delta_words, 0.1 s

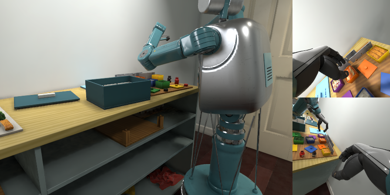R 344 26 1552, -17 95 -28, -98 -15 11, 48, tips 15 15 124, 21 78 126, 4 78 125. L 13 87 1320, -4 100 4, 65 6 -76, 26, tips 15 -26 125, 24 -66 126, 6 -67 126. Base. Camera 1068, 1 27 96, 100 -2 0

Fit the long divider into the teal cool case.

R right 0 open 1t500499500i500500500m500500500 L left 44 down 17 away 23 tipaway 0 close 8t500496500i500505500m500504500 B500500500
